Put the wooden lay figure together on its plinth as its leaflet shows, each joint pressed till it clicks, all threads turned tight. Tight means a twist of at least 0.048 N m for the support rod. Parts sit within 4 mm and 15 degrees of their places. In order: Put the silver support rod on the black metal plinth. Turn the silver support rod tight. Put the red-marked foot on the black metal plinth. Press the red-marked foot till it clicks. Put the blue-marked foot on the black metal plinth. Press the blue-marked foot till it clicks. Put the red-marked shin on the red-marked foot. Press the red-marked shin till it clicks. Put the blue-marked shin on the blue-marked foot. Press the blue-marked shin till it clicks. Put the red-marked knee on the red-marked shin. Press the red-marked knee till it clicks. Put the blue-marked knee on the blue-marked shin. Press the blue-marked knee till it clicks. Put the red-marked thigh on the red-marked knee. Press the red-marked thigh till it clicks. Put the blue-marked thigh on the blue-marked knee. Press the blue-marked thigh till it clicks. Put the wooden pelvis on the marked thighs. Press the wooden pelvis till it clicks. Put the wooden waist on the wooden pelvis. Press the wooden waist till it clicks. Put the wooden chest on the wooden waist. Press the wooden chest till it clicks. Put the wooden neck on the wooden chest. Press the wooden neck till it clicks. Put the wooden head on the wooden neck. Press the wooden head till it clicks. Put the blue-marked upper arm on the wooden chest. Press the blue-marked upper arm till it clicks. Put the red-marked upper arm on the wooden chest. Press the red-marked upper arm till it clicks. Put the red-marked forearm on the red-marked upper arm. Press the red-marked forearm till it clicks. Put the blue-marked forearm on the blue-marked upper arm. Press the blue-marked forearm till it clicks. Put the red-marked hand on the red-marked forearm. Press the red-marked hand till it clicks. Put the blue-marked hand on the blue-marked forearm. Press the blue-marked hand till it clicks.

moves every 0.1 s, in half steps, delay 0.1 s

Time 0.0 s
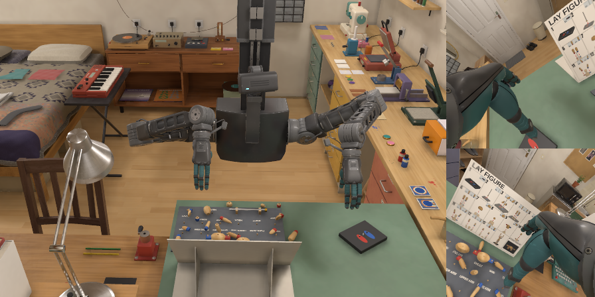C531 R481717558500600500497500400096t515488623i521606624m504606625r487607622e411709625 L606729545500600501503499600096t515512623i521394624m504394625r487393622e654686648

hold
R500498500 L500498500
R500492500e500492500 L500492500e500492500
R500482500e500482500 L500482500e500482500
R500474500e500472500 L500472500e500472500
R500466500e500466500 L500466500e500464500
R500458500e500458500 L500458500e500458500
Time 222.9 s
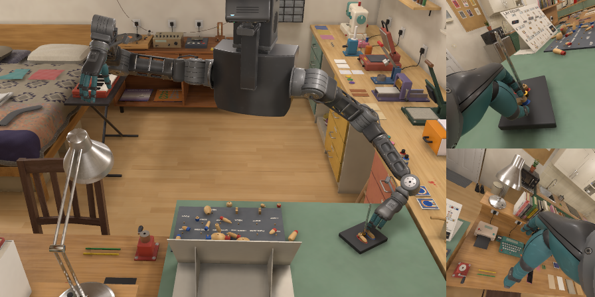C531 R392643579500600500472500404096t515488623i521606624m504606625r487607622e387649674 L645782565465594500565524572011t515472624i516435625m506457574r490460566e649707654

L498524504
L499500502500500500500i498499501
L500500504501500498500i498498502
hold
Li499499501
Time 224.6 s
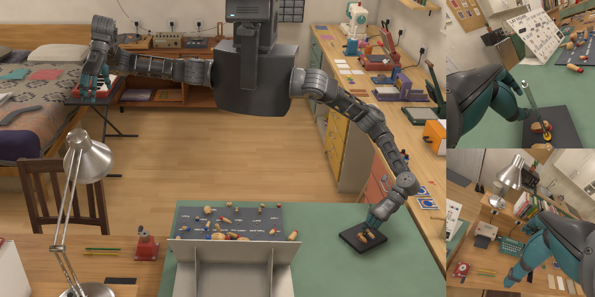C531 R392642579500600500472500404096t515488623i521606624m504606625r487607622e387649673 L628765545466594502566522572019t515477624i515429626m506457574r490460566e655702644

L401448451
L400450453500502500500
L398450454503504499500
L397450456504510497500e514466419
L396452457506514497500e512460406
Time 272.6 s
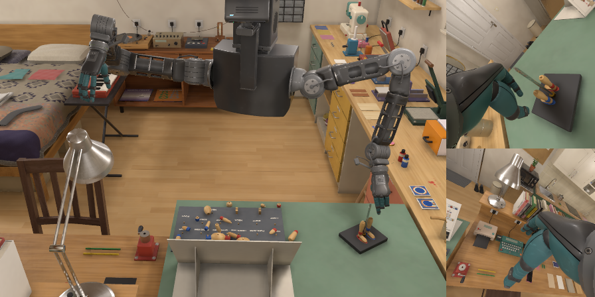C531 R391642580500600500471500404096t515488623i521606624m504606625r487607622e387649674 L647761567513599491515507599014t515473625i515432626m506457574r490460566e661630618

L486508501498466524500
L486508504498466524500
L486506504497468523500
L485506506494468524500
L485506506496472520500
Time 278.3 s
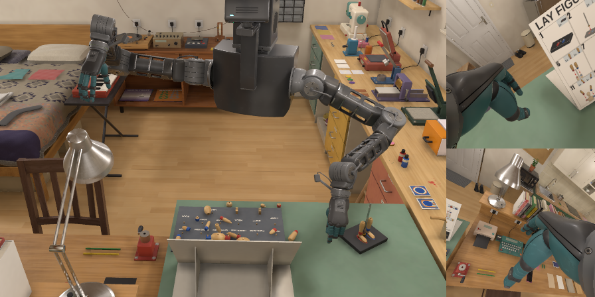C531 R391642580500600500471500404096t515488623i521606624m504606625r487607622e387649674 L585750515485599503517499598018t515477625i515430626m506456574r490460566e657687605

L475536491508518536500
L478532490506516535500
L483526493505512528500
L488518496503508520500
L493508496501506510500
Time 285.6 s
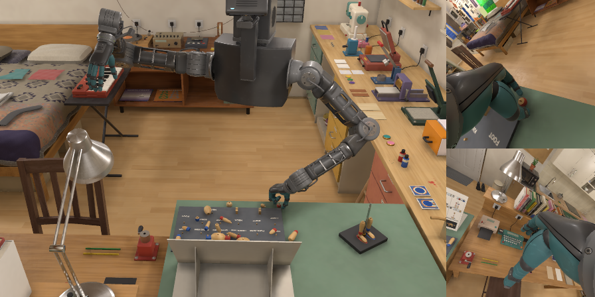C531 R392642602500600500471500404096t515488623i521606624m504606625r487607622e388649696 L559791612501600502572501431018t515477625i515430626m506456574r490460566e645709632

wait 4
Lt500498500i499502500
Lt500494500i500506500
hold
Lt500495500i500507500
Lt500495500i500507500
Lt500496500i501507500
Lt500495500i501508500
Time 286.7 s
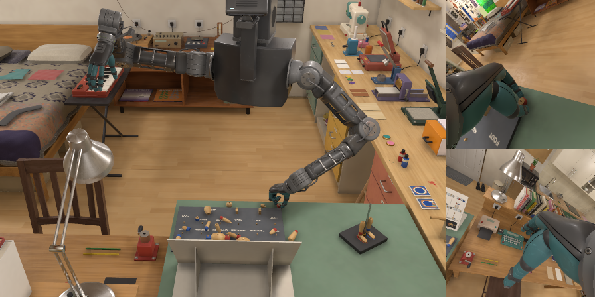C531 R392642602500600500471500404096t515488623i521606624m504606625r487607622e388649696 L559791612500600502572501431007t515469625i515437626m506457574r490460566e645709632

Lt500498499i501505498
L501502498t500493498i501509497m500500498r500500498
L501500498m500500497r500500497
L500492500t501490498i501509498
L500480500t501492498i501506498m500500497r500500497
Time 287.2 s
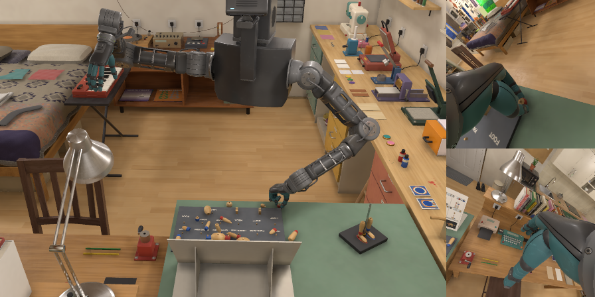C531 R392642602500600500471500404096t515488623i521606624m504606625r487607622e388649696 L559791612501600502572501431006t515469625i516440626m506456572r490460564e645709632

L500468500t501494499i501505499m500500497r500500497
L500462500m500500497r500499498
L500464500t501494498
L500476500
L500490500
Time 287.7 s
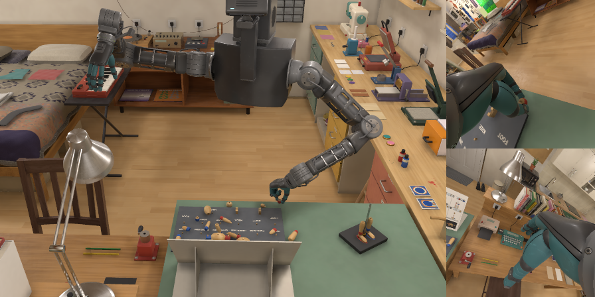C531 R392642602500600500471500404096t515488623i521606624m504606625r487607622e388649696 L559783612501600501572500431006t515469625i516440626m506456568r490459561e648706631

hold
hold
L509488491
L521474482
L544460460
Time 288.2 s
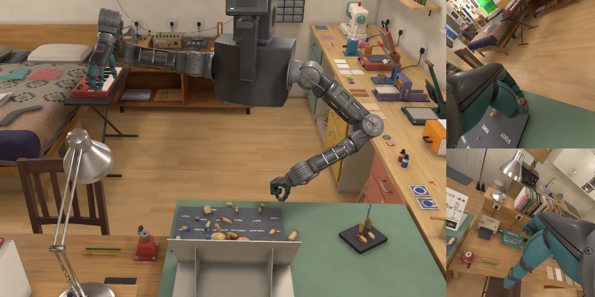C531 R392642602500600500471500404096t515488623i521606624m504606625r487607622e388649696 L561780610501600501572501431006t515469624i516440626m506456568r490459561e649704630

L561452446
L575452433
L579456429
L585464428500502500500
L587466427499502502500
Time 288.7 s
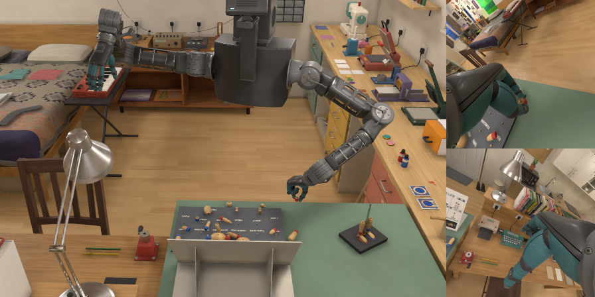C531 R392642602500600500471500404096t515488623i521606624m504606625r487607622e388649696 L579769594500600501572501430006t515469624i516440626m506456568r490459561e656690628

L589470428
L588474429
L588478429
L590480430499500502500
L594484431
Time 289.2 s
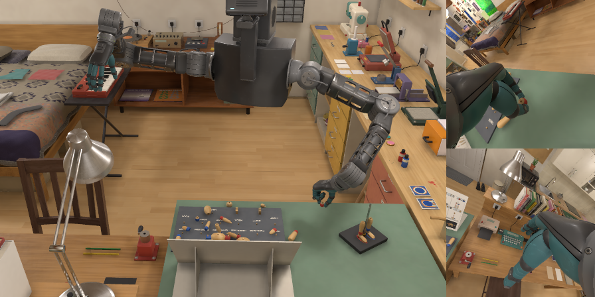C531 R392642602500600500471500404096t515488623i521606624m504606625r487607622e388649696 L601762576499600501571502430006t515469624i516440626m506456568r490459561e658683626

L597488434
L594496439500502500500
L591502445i501507498
L582508453t501493499i501508498m500500499r500500499
L571510466t501492498i501508497
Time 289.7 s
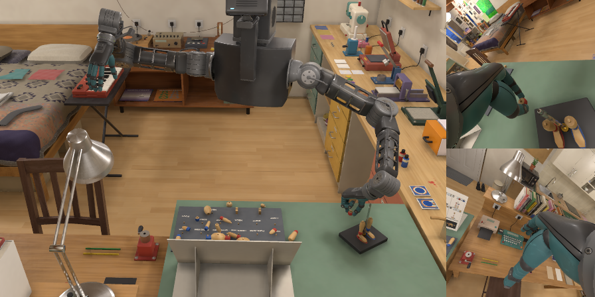C531 R392642602500600500471500404096t515488623i521606624m504606625r487607622e388649696 L624761561497600501571502429006t515469624i516440626m506456568r490459561e655686622

L551512477t501491498i501509497m500500498r500499498
L533510486498500499500m500500498r500499498
Lt501493498i501507498
hold
L500500500
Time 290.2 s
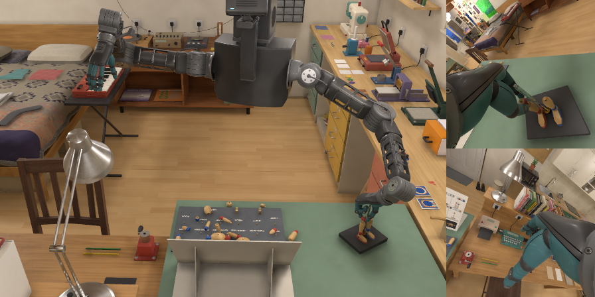C531 R392642602500600500471500404096t515488623i521606624m504606625r487607622e388649696 L632763557497600500571502429006t516469625i516440626m506456566r490458558e653688620

Lt501492498
hold
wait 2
L501502503500500496500
L500504504498500492500
L500506504
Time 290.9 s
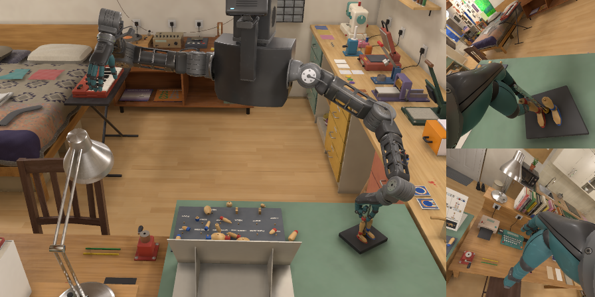C531 R392642602500600500471500404096t515488623i521606624m504606625r487607622e388649696 L632764558500600499571499429006t516469625i516440626m506456566r490458558e654688621

L499506502499500497500
L500508500
L498510499
L500512500
L500512500
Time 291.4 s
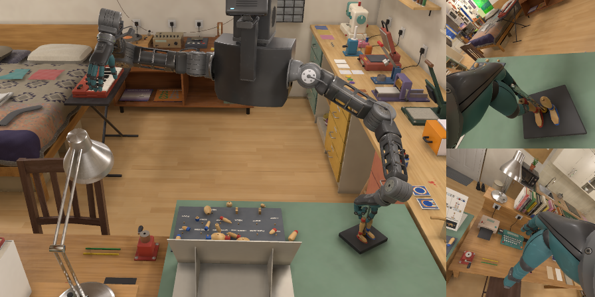C531 R392642602500600500471500404096t515488623i521606624m504606625r487607622e388649696 L632766558502600499571498429006t516469625i516440626m506456566r490458558e653689621

hold
hold
L500500500t500491498i501508498
Lm500499499
Lr500500499
hold
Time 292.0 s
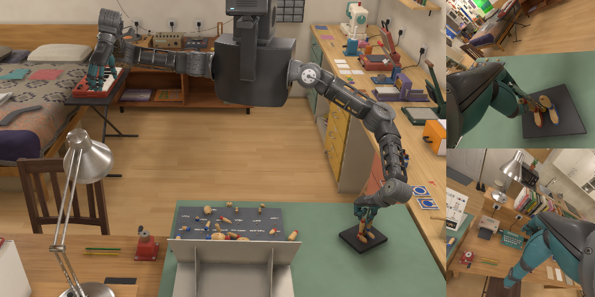C531 R392642602500600500471500404096t515488623i521606624m504606625r487607622e388649696 L632766558502600499571498429006t516469625i515440626m507455565r490458558e653689621

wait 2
Lt501495499i501505499
Lt500499500i500501500
Lt500502500i500498500
Lt500504500i499496500
Lt500507500i499491499m500500501r500500501
Li500493499m500499503r500501505
Lt500501500i500496499m500501506
Li500500499m500501506r500501506
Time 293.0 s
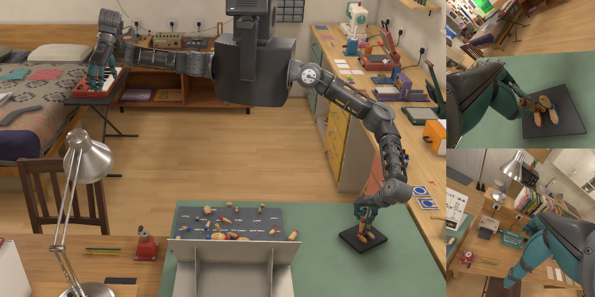C531 R392642602500600500471500404096t515488623i521606624m504606625r487607622e388649696 L632767558502600499571498429017t515476625i515432626m507455567r490459560e653689621

L500496500i500501500m500501503r500501504
L500488500502498501500i500501500m500500502r500501503
L501478498504494500500m500500502
L505472496506484501500i500501500r500500501
L508474493508476502500m500500502
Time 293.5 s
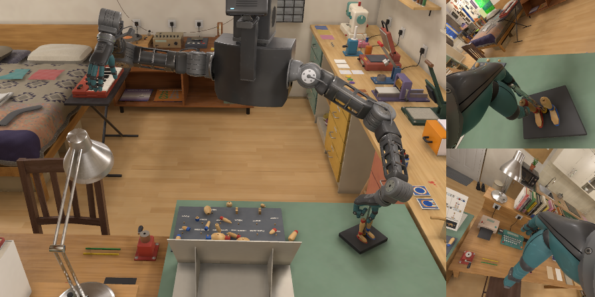C531 R392642602500600500471500404096t515488623i521606624m504606625r487607622e388649696 L632764558501600501573499431014t516474625i515432625m507456572r490460565e654688621

L514480491512470504500
L515486490513466505500
L517492489512466507500
L515500492512470507500
L513504493509478505500
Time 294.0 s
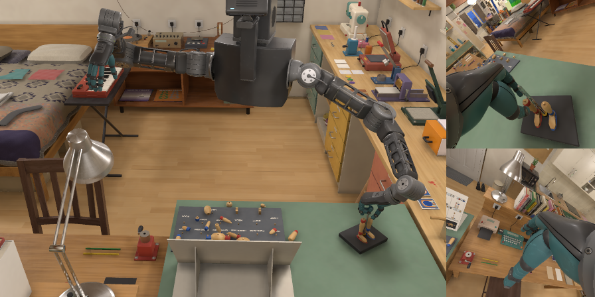C531 R392642602500600500471500404096t515488623i521606624m504606625r487607622e388649696 L636760556496599510588508454014t516474625i515433625m507456574r490460566e652689619

L507504495505486503500
L504502497502492501500
hold
hold
hold
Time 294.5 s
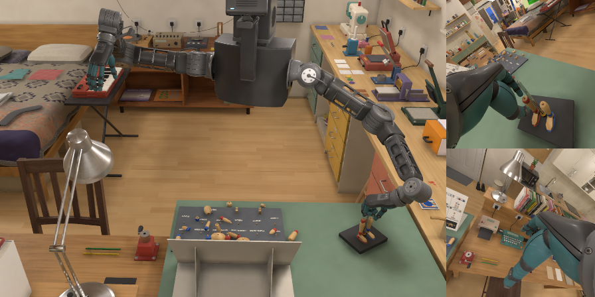C531 R392642602500600500471500404096t515488623i521606624m504606625r487607622e388649696 L637760555493599513592512463014t516474625i515433625m507456574r490460566e652690619

L502502501
L502506501498502499500
L504508502
L502508501
L502508501
L498510499
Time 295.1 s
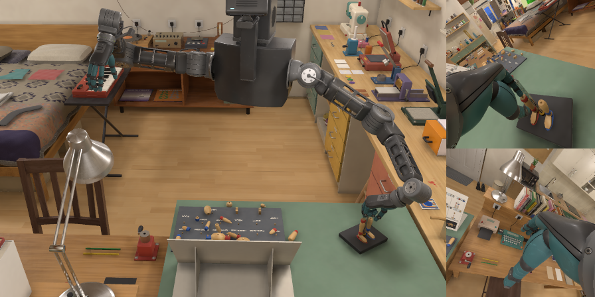C531 R392642602500600500471500404096t515488623i521606624m504606625r487607622e388649696 L637762555493599513592511462014t516474625i515433625m507456574r490460566e652690619

L498510499
L499514502
L498520504
L498524504
L496526503
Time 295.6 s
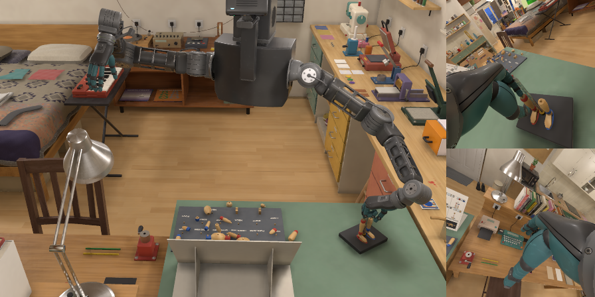C531 R393643602500600500471500404096t515488623i521606624m504606625r487607622e388649696 L637763555492599513592512462014t516474625i516433625m507456574r490460566e651691618

L498502504500500500500i499501501
L498500504499500497500
L499502502
hold
Li500501499
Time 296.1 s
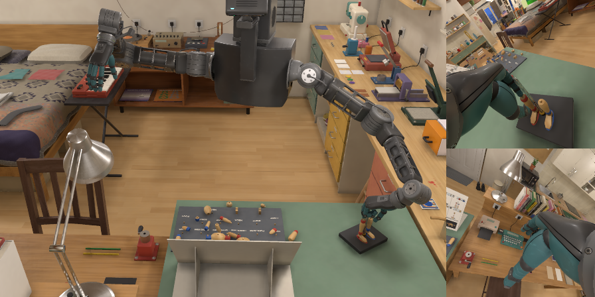C531 R392642602500600500471500404096t515488623i521606624m504606625r487607622e388649696 L637762555493599513592511462014t516474625i515432626m507456574r490460566e651691619

hold
L496498500500498500500t499503500i500498499
L484490496498494499500i500497500
L461484492498488499500i500497500
L431482490499478497500
L402486492498470499500
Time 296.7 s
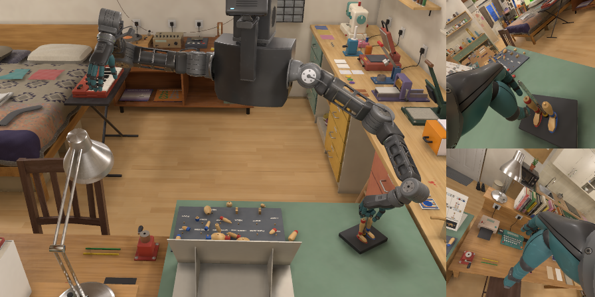C531 R392642602500600500471500404096t515488623i521606624m504606625r487607622e388649696 L632761554493599512594510467019t515477625i515430625m507456574r490460566e653689621

L386492500498464499500
L382498509498462499500e521480528
L380502512498462499500e518480521
L380506517498462499500
L379508518498462499500
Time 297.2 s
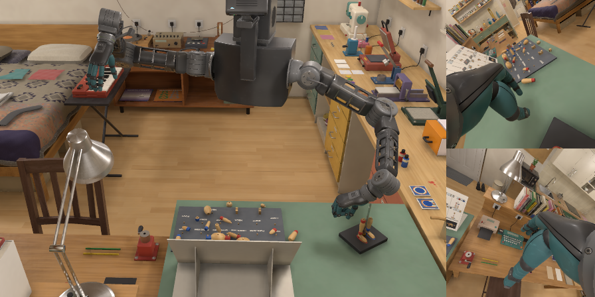C531 R392642602500600500471500404096t515488623i521606624m504606625r487607622e388649696 L603759555493599508600508497019t515477625i515429625m507456574r490460566e658686627

L379510521498462499500
L379512521498462499500
L379516526498462499500
L379514526498462499500
L381514527498464499500
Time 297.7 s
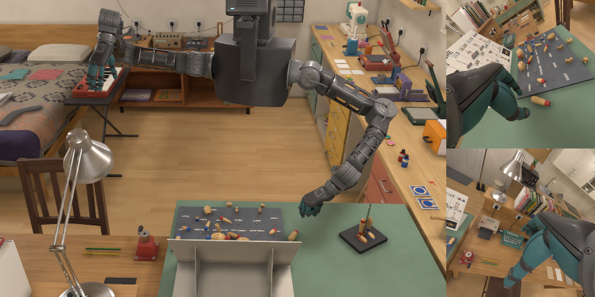C531 R392642602500600500471500404096t515488623i521606624m504606625r487607622e388649696 L573762561493600505595505530019t515477625i515429625m507456574r490460566e656691627

L381514527499464497500
L380516528499462497500
L380516528499462497500
L385518529499462497500
L385518527499462497500
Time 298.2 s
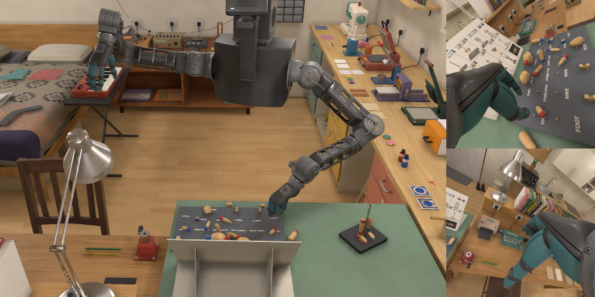C531 R392642602500600500471500404096t515488623i521606624m504606625r487607622e388649696 L543766569494600503581503558019t515477625i515429625m507456574r490460566e640712627

L385520529499462497500
L384522530499462497500
L384522530499462497500
L385522531499466497500
L385522531499472497500
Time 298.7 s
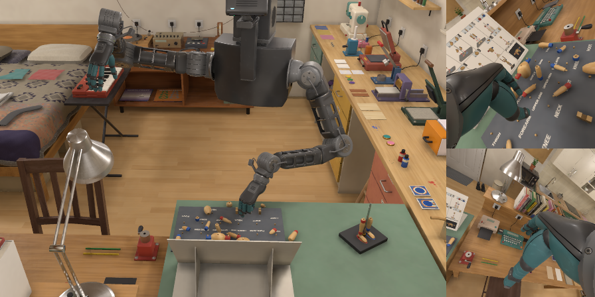C531 R392642602500600500471500404096t515488623i521606624m504606625r487607622e388649696 L514771576495600502558501581019t515477625i515429625m507456574r490460566e610733634

L387524532499482497500
L387526532501490498500e401510490
L392528532500496500500e414498478
L402528526
L412532528
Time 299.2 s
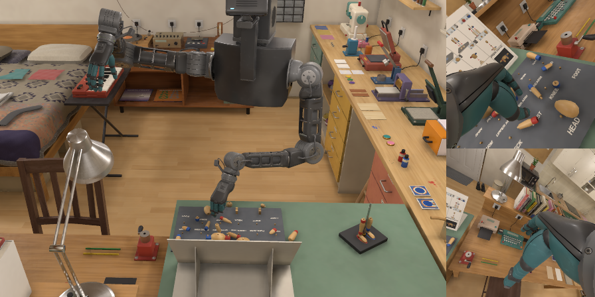C531 R392642602500600500471500404096t515488623i521606624m504606625r487607622e388649696 L486778584496600502548500588019t515477625i515429625m507456574r490460566e584736633

L430530521
L454524514
L476516507
hold
hold
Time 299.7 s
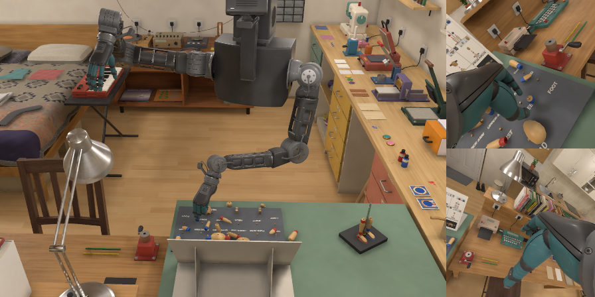C531 R392642602500600500471500404096t515488623i521606624m504606625r487607622e388649696 L472784588496600502548500588019t515477625i515429625m507456574r490460566e574735635

hold
hold
L500500500
L497504501
L496508500
L493510501
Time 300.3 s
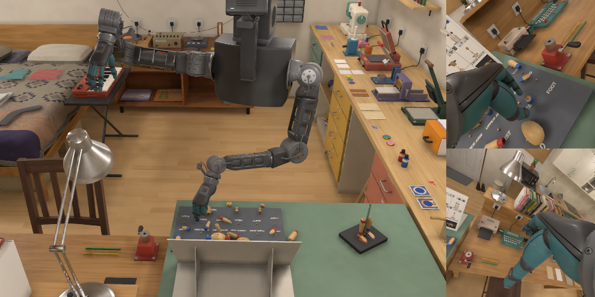C531 R392642602500600500471500404096t515488623i521606624m504606625r487607622e388649696 L472784588496600502548500588019t515477625i515429625m507456574r490460566e574735635

L492510498498500499500
L491508500
L492510498e494496490
L494510499500502500500e496496486
L494510499e498496487
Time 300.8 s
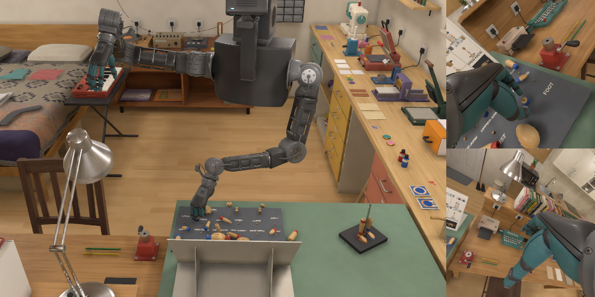C531 R392642602500600500471500404096t515488623i521606624m504606625r487607622e388649696 L470787588496600501549501587019t515477625i515429625m507456574r490460566e572734633

L495510502e496496491
L496510500e498496487
L499510497e500496487
L501508498e500498491
hold
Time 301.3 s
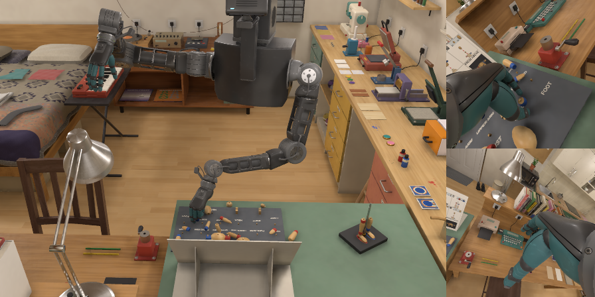C531 R392642602500600500471500404096t515488623i521606624m504606625r487607622e388649696 L469789588496600501549501587019t515477625i515429625m507456574r490460566e572733631

L500500500
hold
hold
Lt501500499
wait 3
Lt500497500i500504500
hold
Li500504500
Lt499497500i500505500
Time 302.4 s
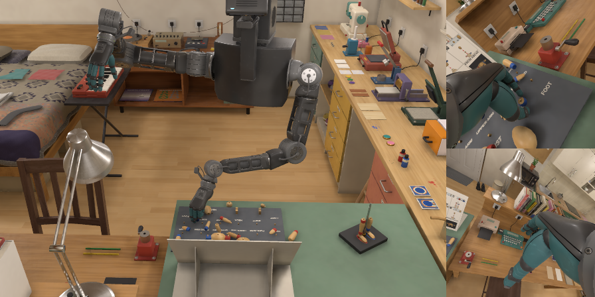C531 R392642602500600500471500404096t515488623i521606624m504606625r487607622e388649696 L469789588496600501549501587014t516474624i515433625m507456574r490460566e572733631

hold
Lt499497500i500505500
Lt500497501i500505500
Li500505500
Lt500497500i500505500
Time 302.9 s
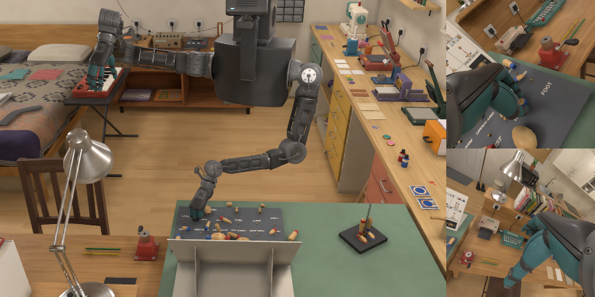C531 R392642602500600500471500404096t515488623i521606624m504606625r487607622e388649696 L469789588496600501549501587008t515471625i515439626m507456574r490460566e572733631

Lt500498499i500502499
Lt501494498i501505498m500500499r500500499
Lt501492498i501507497m500500497r500500497
L500498500i501507498
L500494500m500500497r500500497
